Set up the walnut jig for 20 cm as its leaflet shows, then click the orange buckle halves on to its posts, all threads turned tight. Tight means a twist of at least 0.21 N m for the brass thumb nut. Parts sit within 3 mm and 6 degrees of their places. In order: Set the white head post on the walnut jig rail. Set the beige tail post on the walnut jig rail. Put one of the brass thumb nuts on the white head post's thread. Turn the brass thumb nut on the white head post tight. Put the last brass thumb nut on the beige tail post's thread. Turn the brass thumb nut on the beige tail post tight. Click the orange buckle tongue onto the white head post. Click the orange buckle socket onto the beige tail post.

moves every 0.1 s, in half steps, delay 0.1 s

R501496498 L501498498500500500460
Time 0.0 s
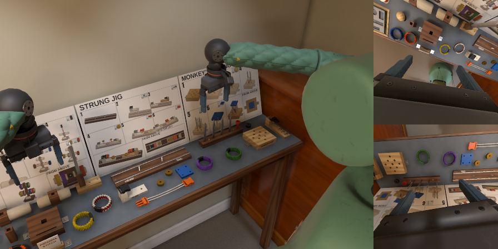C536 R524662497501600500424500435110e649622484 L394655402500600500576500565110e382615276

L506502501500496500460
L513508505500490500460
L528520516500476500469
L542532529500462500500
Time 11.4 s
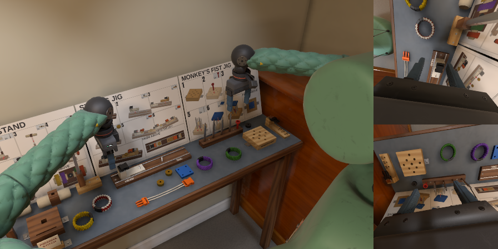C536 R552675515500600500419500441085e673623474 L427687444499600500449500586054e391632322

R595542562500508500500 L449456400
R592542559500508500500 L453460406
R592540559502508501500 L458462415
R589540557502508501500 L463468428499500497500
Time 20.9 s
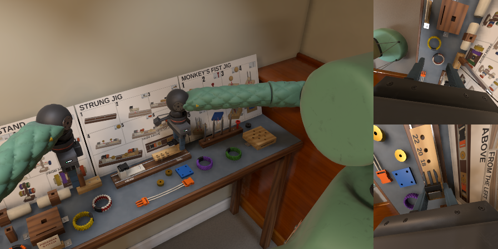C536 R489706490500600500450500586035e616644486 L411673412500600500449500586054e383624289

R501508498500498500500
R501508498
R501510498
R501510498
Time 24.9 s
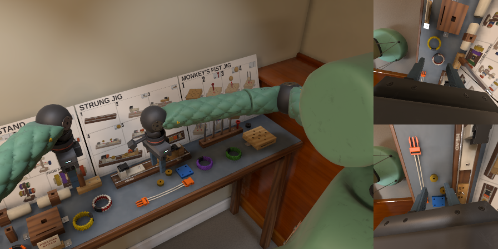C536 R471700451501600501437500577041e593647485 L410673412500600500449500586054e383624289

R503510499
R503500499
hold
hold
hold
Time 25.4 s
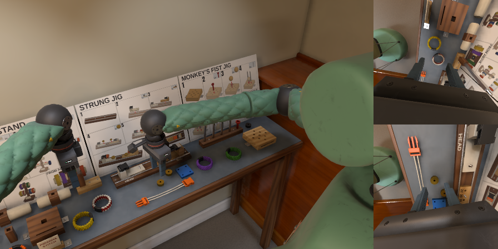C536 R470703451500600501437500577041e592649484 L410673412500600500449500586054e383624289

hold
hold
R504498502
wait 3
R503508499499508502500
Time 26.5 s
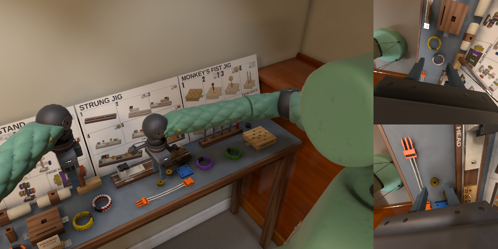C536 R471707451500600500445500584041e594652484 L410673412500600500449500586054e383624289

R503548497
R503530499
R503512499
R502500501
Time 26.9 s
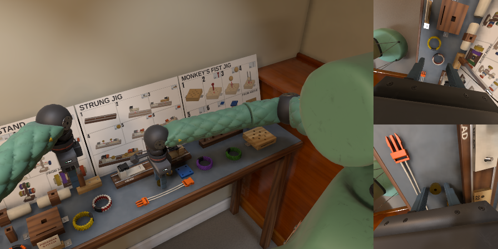C536 R471719451500600500453500588041e594656482 L410673412500600500449500586054e383624289

hold
R503498499500500500474
hold
hold
hold
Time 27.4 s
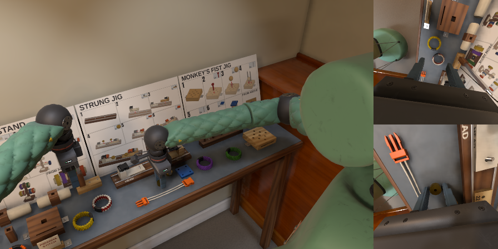C536 R471719451500600500453500588034e594657482 L410673412500600500449500586054e383624289

hold
hold
R502482501
R502462501
R501430498
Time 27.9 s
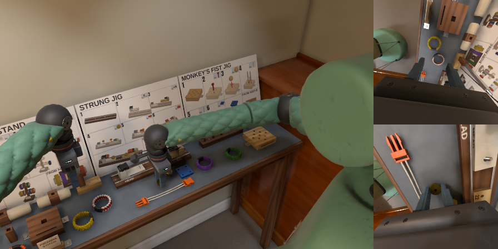C536 R471717451500600500453500588026e594656482 L410673412500600500449500586054e383624289

R500406500500498500500
R491400507500490500500
R480418517500478500500
R458446532500456500500
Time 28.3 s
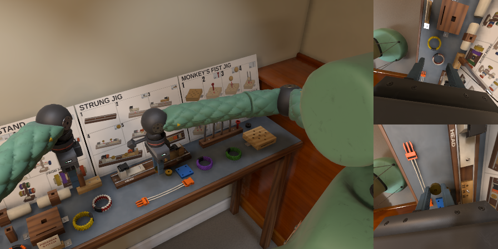C536 R470700452500600500448500586026e593649484 L411673412500600500449500586054e383624289

R441474547500440500500
R432492553500432500500
R435496551500434500500
R447504543502444501500
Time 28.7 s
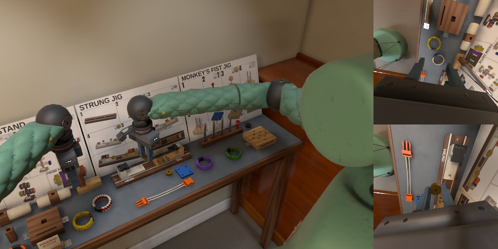C536 R457695461501600499418501557026e583643484 L410673412500600500449501586054e383624289

R463512532501458503500
R480520517501474503500
R492522508
R499516502
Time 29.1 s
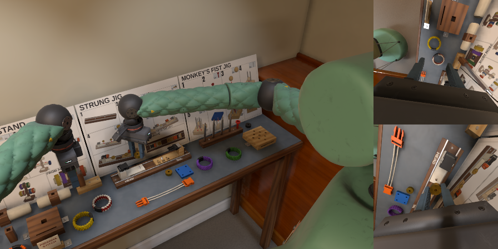C536 R450698467500600499406501533026e576642483 L410673412500600500449500586054e383624289

hold
R503500499
R503498499
hold
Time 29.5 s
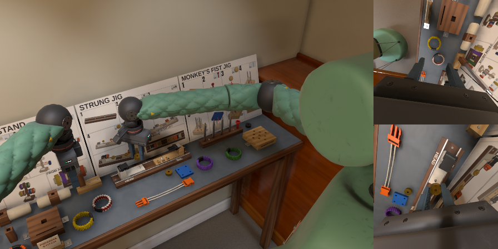C536 R450700467500600500406500533026e576643483 L410673412500600500449500586054e383624289

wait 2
R503512499
R503526499
R505536498
R504534500502500501500
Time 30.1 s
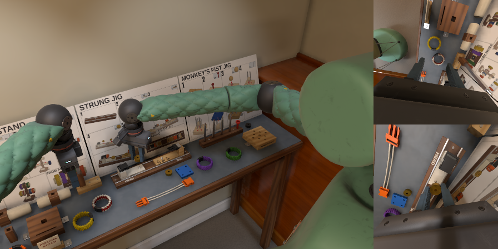C536 R450702467500600499406500534026e576644482 L410673412500600500449500586054e383624289

R503526499
R503516499
R503510499
R503508499
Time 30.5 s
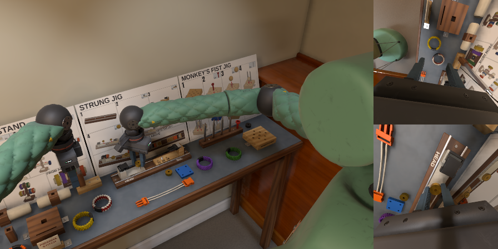C536 R450709467500600500406500534026e576647482 L410673412500600500449500586054e383624289

R503504499
R503502499
R503500499
R503498499
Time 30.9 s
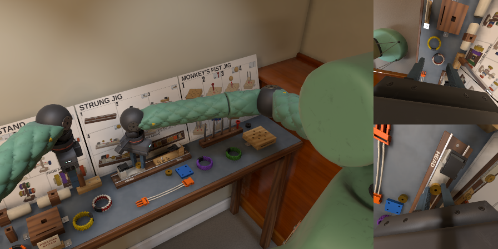C536 R450711467500600500406500534027e576648481 L410673412500600500449500586054e383624289

hold
hold
R503496499500518500500
R503496499500542500500
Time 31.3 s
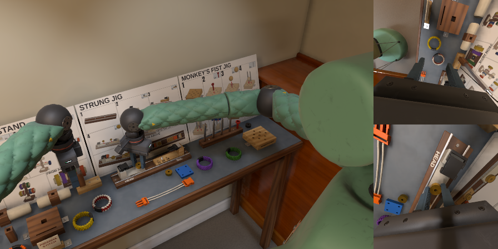C536 R450711467500600500406500534026e576648481 L410673412500600500449500586054e383624289

R503498497499568502500
R503498497499586502500
R503498497499598502500
R503496497499602502500
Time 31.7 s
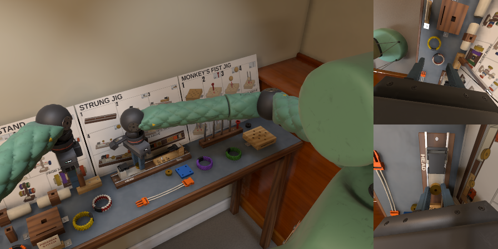C536 R450711467500600500435500576026e576650481 L410673412500600500449500586054e383624289

R503498497500600500500
R503498497500588500500
R503498497499562502500
R503498497499540502512
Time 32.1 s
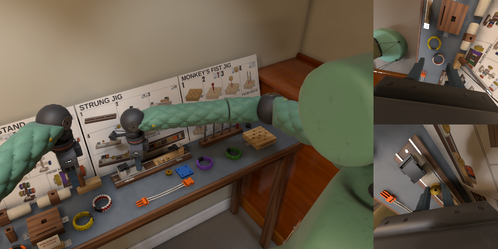C536 R450711467500600501496499600026e576655480 L410673412500600500449500586054e383624289

hold
R503498497498506499500
hold
R503494499
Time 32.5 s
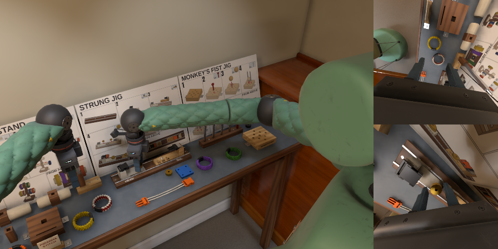C536 R450711466500600500508500600038e577656479 L410673412500600500449500586054e383624289

R504484502
R504472502502498501500
R504472500503488497500
R508480497507476494500
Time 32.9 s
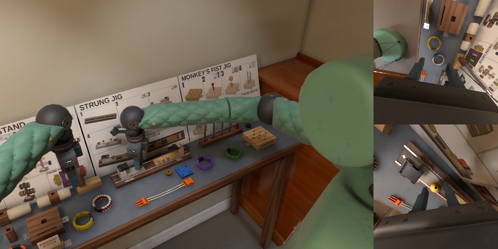C536 R450708466500600501507499600038e577655480 L410673412500600500449500586054e383624289

R511492494511460489500
R516498494516448487500
R513498495515452489500
R510502498512464492500
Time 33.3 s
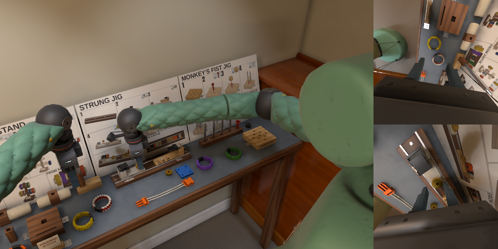C536 R452707466505599509481492598038e574650480 L410673412500600500449500586054e383624289

R507510499507478494500
R507514499
R516510498
R526504496
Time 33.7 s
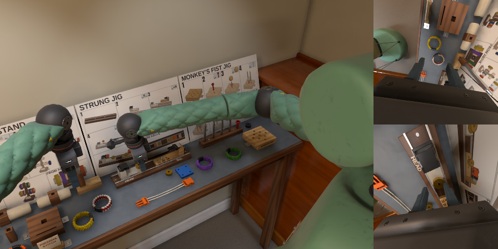C536 R453709465507599516464488592039e574648481 L410673412500600500449500586054e383624289

R525504482500500500500
R512504472
R493504471
R477504482
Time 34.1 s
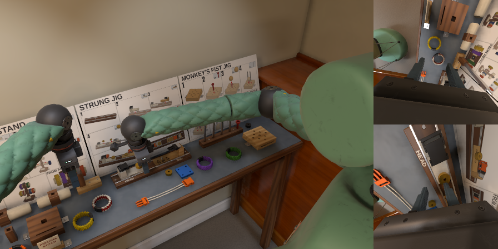C536 R456709462507598517464487592039e576649481 L411673412500600500449500586054e383624289

R472504499
R478504517
R495504528
R513504530
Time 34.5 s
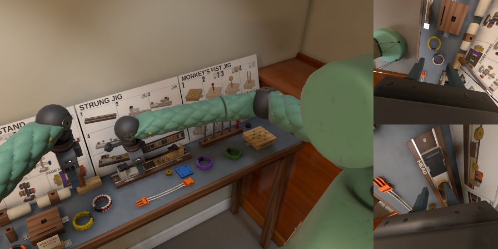C536 R451709463507598516464487592038e571649480 L410673412500600500449500586054e383624289

R530506517
R537506500
R528504481
R513504469
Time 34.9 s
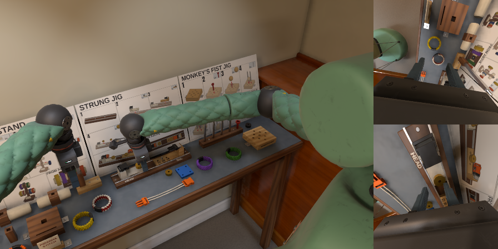C536 R455709465506598516464487592039e576648481 L411673412500600500449500586054e383624289

R491504470
R476506481
R472506499
R478506517
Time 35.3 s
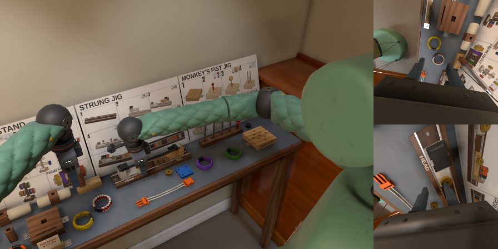C536 R454709461507598517464487592039e573649480 L411673412500600500449500586054e383624289

R495506528
R513506530
R532504518
R537506500
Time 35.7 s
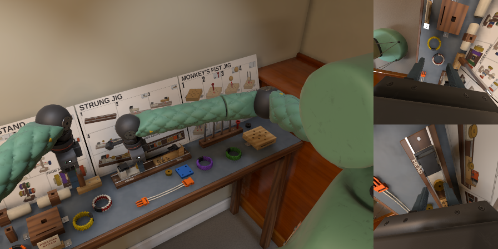C536 R452709465507598516464487592039e572648480 L410673412500600500449501586054e383624289

R529506482
R513506469
R493506471
R477506482
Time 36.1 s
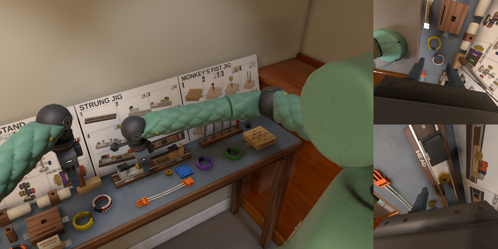C536 R456710462506598517464487592039e576649481 L411673412500600500449500586054e383624289

R472504499
R478504517
R495506528
R513506530
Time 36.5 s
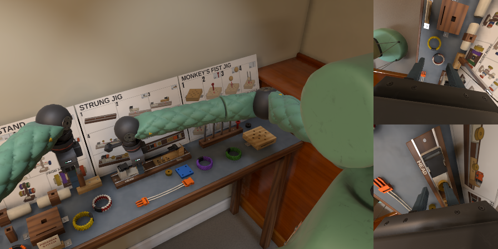C536 R451710462507598516464487592038e571649480 L410673412500600500449500586054e383624289

R532506518
R537506500
R529506482
R513506471
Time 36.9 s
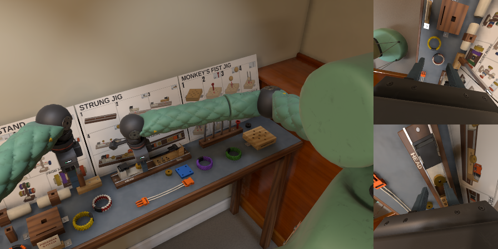C536 R455710465506598516464487592039e576649481 L410673412500600500449500586054e383624289

R494506469
R476506479
R472506499
R478506517
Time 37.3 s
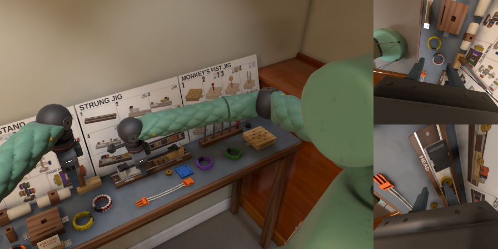C536 R453710461507598517464487592039e573649480 L411673412500600500449500586054e383624289

R496506529
R513506530
R531506520
R537506500
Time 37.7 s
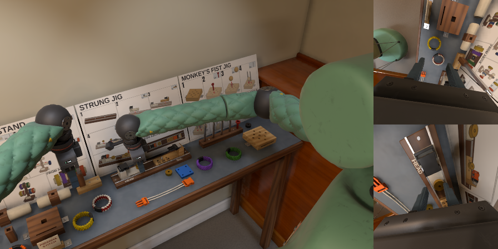C536 R452710465507598516463487592039e572649480 L410673412500600500449500586054e383624289

R529506482
R513506469
R494506469
R478506480
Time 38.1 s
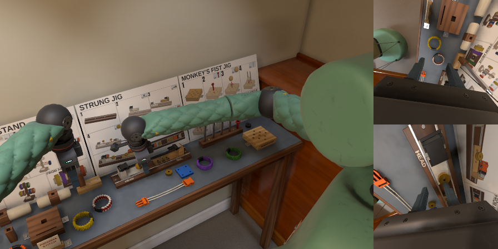C536 R456710462506598517464486592040e576649481 L411673412500600500449500586054e383624289

R472506499
R477506518
R495506528
R516506529
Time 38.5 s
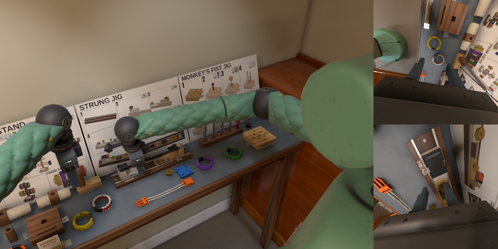C536 R451710463507598516464487592038e571649480 L410673412500600500449500586054e383624289

R532504518
R537506500
R528506481
R514504471
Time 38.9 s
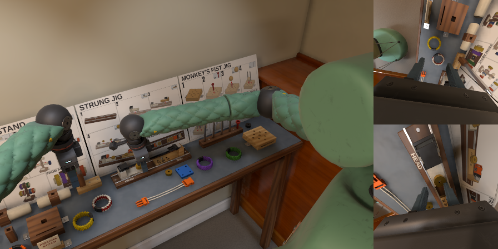C536 R455710465506598516464487592039e576649481 L410673412500600500449500586054e383624289

R493504471
R477504482
R475504498
R485504515
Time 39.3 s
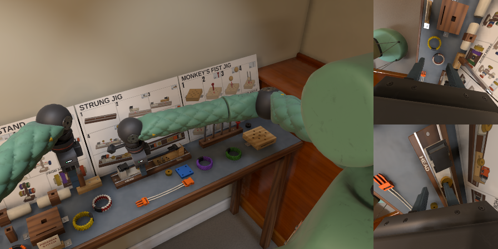C536 R453710460507598517464487592039e573649480 L411673412500600500449500586054e383624289

R493504517
R500504511
hold
hold
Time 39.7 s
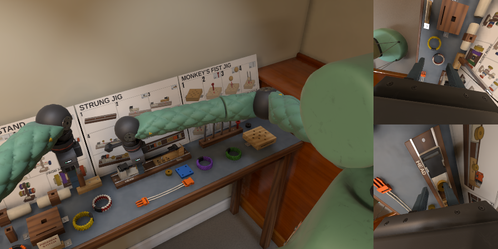C536 R451710462507598516464488592038e571649480 L410673412500600500449500586054e383624289

hold
R503490503500500500503
R503480503497494501500
R499478506492476503500
R497486507488458503500
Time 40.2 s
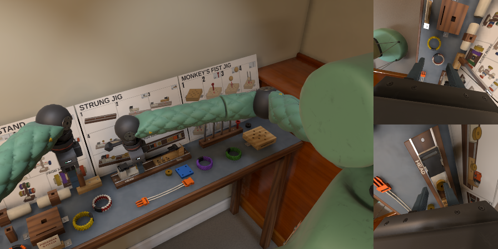C536 R451709463507599515462488592039e572648480 L410673412500600500449501586054e383624289

R497494512485442505500
R497498512483436504500
R499502513484442502500
R499506508487458499500
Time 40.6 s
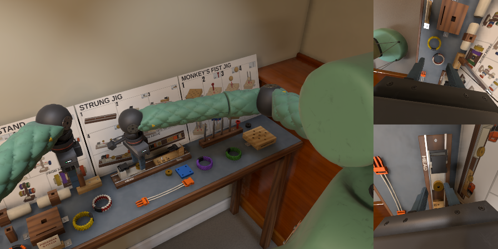C536 R450708465500600506431496572041e575647482 L411673412500600500449500586054e383624289

R500514504492476499500
R502520501
R503516499
R503506499500500500474
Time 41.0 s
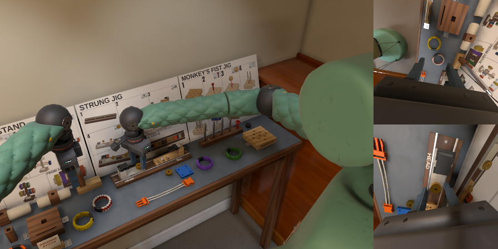C536 R450711466500600500418500557041e576648481 L410673412500600500449500586054e383624289

hold
hold
R503498499
hold
